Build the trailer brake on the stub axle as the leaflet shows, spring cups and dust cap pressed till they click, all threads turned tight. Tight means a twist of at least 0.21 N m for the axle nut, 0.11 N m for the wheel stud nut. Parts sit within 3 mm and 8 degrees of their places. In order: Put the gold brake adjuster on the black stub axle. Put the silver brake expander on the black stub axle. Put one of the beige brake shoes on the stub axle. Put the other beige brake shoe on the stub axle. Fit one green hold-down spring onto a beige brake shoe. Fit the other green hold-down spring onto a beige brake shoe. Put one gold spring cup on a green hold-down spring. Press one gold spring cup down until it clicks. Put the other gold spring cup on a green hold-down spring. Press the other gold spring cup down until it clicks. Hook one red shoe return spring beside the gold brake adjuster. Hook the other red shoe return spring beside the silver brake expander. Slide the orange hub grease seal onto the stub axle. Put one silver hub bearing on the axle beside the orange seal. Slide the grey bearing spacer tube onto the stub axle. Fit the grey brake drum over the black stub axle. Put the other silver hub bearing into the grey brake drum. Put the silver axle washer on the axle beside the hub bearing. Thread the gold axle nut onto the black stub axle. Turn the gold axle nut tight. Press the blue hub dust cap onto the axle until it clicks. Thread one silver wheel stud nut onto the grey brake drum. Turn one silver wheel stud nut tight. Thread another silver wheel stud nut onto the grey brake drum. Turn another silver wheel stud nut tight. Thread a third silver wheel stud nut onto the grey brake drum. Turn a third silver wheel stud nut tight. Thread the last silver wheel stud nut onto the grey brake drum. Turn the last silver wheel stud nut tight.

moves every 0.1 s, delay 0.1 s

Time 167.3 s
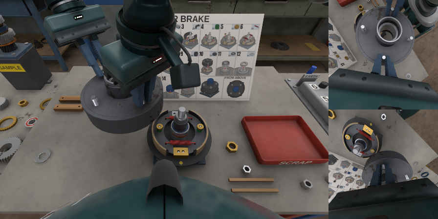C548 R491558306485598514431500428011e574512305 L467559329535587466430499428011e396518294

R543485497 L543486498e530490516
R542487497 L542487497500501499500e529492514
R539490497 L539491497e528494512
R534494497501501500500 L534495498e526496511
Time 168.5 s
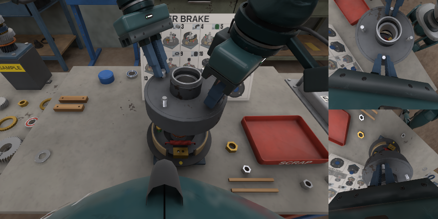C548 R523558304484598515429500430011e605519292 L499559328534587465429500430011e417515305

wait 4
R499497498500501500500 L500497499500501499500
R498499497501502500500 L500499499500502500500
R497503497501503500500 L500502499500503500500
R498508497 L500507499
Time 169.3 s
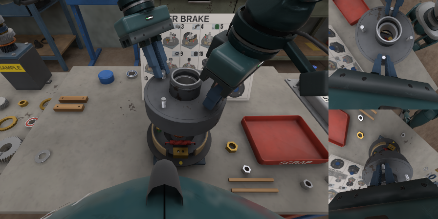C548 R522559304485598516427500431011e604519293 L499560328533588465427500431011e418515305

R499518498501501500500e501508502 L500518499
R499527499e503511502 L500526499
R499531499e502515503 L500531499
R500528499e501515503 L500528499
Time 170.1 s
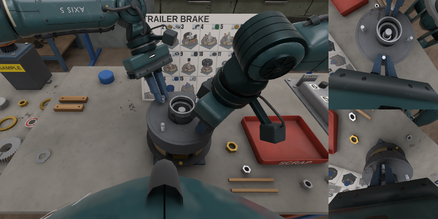C548 R522579303485597516426500432011e605529295 L498580328532588465427500432011e417524308

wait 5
R500496499 L500496499
R500498498 L500498498
R500500498 L500500498
R500501498e499501500 L500500498
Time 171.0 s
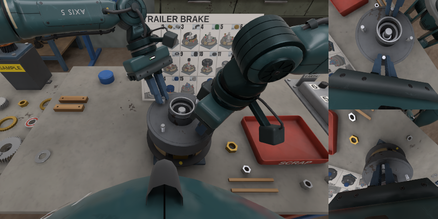C548 R522580303485598516426500432011e605529295 L499581328533588465427500432011e417525308

R500500499e499500500 L500500498
R500500499e499500500 L500500499
R500500499e499500500 L500500499
R500500499e499500500 L500500499
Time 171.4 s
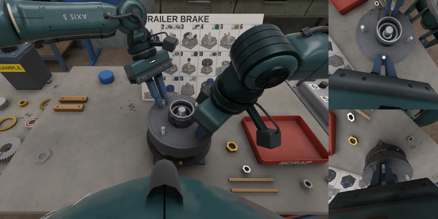C548 R522583303485598516426500432011e605531295 L499584328532588465427500432011e417526308

R500500499e499500500 L500500498
R500501499 L500500498
R500501499 L500500498
R500501499 L500500499
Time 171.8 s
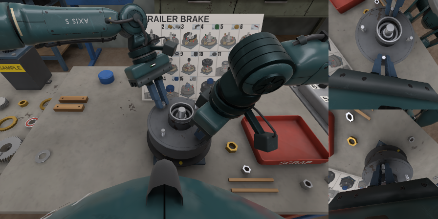C548 R522585303485597516427500432011e605532295 L499586328532588465427500432011e417527308

R500501499 L500500499
R500500499e499499500 L500500499
R500500499e500499500 L500500498
R500500499e499499500 L500500498
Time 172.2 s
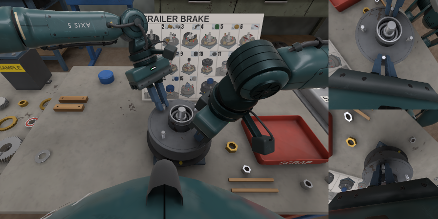C548 R522587303485598516427500432011e605533295 L499588328532588465427500432011e417528308

R500501499e499499500 L500500499
R499501499e498501501 L500500499
R500499499e500501500 L500499499
R500495499 L499496500500500500500
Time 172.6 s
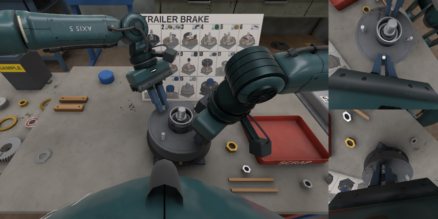C548 R522589303485597516426500432011e605534295 L499590328532588465427500432011e417529309

L500496499
hold
hold
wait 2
R500494499500500500535 L500495499499500499540
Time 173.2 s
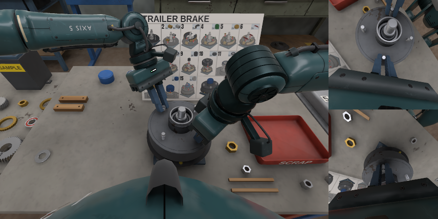C548 R522589303485597516427500432011e605533295 L499589328532588465427500432011e417529309

R500499499 L500498498499500499540
R500499499 L499501498500500500540
L499503500500500501540
R501496499 L498498502500500501533
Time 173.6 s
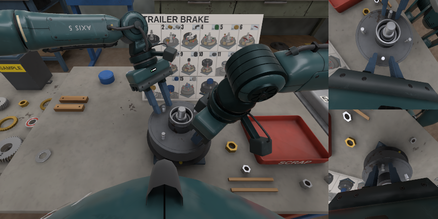C548 R522588304485597516427500432038e605533296 L499589328533588465427500432043e417529309

R502491497 L495494503
R503481496 L490492503500499500500
R503474496 L484493502500497501500
R501475498 L474494500502491502500
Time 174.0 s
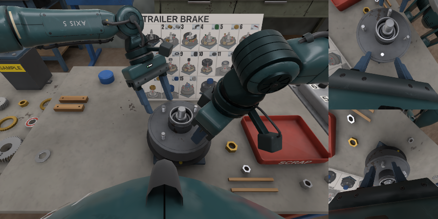C548 R523582302485597517426500432046e606531295 L496586329533588465428500431067e416528308

R499479501 L462496499503483504500
R497485503 L451499498504474507500e453486470
R496492503 L443501498505466510500e451483462
R498497502 L441502496504461512500e456484459
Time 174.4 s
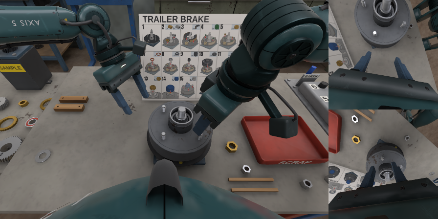C548 R522574303485597516426500432046e606527294 L477585329534592481453500412067e400524300

R499499501 L441503496502459513500e464487460
L440503495500457514500
L440503494498458514500
L441503494496460513500
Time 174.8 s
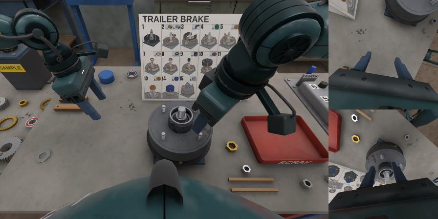C548 R522574303485597516426500432046e605526295 L448586326519598503522499402067e380519278

L441502493495461512500
L447502492495469509500
L454502493495476507500
L463501495496483505500
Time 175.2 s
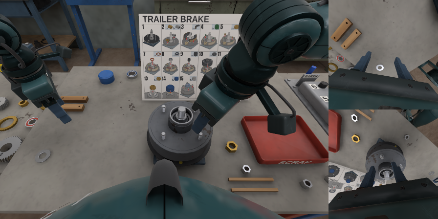C548 R522574303485597516426500432046e605526295 L427587323505600502562499422067e374521269

L472500496497489504500
L482500497
L489500499
L495500500500500500500
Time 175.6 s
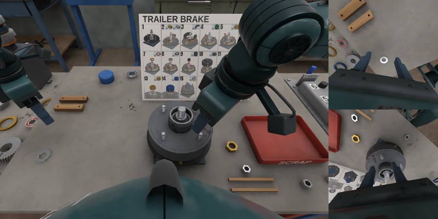C548 R522574303485597516426500432046e605526295 L416587321501600499573499431067e370525263

hold
hold
L500500500 B500500499
B499501492
B497502480
